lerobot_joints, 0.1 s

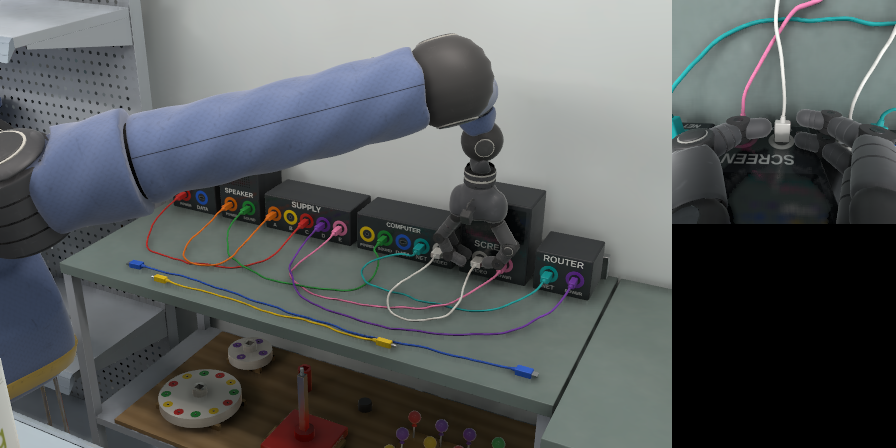R joints 108 42 -124 81 -66 15 28, 896 -416 41, 6 3 -100, -19 98 2, 28, tips 0 -26 159, 15 24 160, -15 24 160. Torso joints 675. Base. Camera -397 -1181 824, 68 59 -42, 65 -76 -2
{"j1.pos": 107.6, "j2.pos": 42.2, "j3.pos": -124.5, "j4.pos": 81.2, "j5.pos": -65.7, "j6.pos": 15.2, "j7.pos": 28.0, "grip.pos": 18, "thumb_x.pos": 0.0, "thumb_y.pos": -26.5, "thumb_z.pos": 158.9, "index_x.pos": 15.2, "index_y.pos": 23.7, "index_z.pos": 159.8, "middle_x.pos": -15.2, "middle_y.pos": 24.0, "middle_z.pos": 159.8, "t1.pos": 675.4, "forward.pos": 0.0, "left.pos": 0.0, "turn_left.pos": 0.0}

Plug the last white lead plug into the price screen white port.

{"j1.pos": 108.3, "j2.pos": 42.4, "j3.pos": -124.1, "j4.pos": 81.5, "j5.pos": -66.7, "j6.pos": 15.7, "j7.pos": 28.1, "grip.pos": 20, "thumb_x.pos": 0.0, "thumb_y.pos": -27.8, "thumb_z.pos": 159.4, "index_x.pos": 15.2, "index_y.pos": 24.4, "index_z.pos": 159.7, "middle_x.pos": -15.2, "middle_y.pos": 27.3, "middle_z.pos": 160.1, "t1.pos": 675.5, "forward.pos": -0.1, "left.pos": 0.0, "turn_left.pos": 0.0}
